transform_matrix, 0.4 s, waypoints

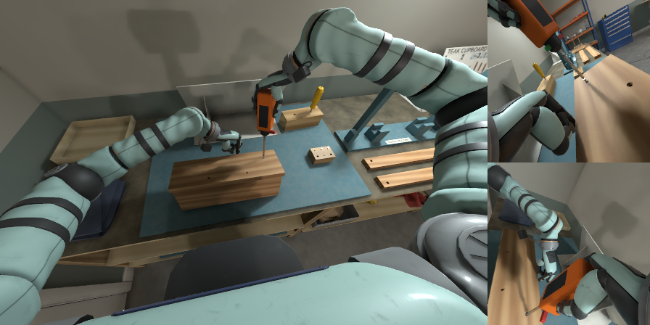R 453 -137 300, -23 10 -97, 74 67 -11, 34, tips 4 13 103, 18 59 105, 7 62 107. L 460 -56 121, -23 -20 -95, -38 92 -10, 0, tips 18 -37 68, 14 -40 105, 5 -36 63. Base. Head -10 52. Camera 101 -12 596, 55 -11 -83, -17 -98 1
right matrix: -0.633 0.738 -0.234 0.453 0.739 0.666 0.100 -0.137 0.229 -0.110 -0.967 0.300; gripper: 0.034; thumb: 0.004 0.013 0.103; index: 0.018 0.059 0.105; middle: 0.007 0.062 0.107
left matrix: -0.895 -0.381 -0.232 0.460 -0.340 0.920 -0.196 -0.056 0.288 -0.097 -0.953 0.121; gripper: 0.000; thumb: 0.018 -0.037 0.068; index: 0.014 -0.040 0.105; middle: 0.005 -0.036 0.063
base: 0.000 0.000 0.000
head: -0.176 0.908

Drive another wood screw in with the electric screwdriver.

right matrix: -0.626 0.744 -0.236 0.450 0.746 0.659 0.097 -0.138 0.228 -0.115 -0.967 0.284; gripper: 0.019; thumb: 0.017 0.060 0.082; index: 0.017 0.029 0.091; middle: 0.004 0.036 0.097
left matrix: -0.895 -0.381 -0.233 0.460 -0.340 0.920 -0.195 -0.057 0.288 -0.095 -0.953 0.121; index: 0.014 -0.040 0.104
head: -0.173 0.907
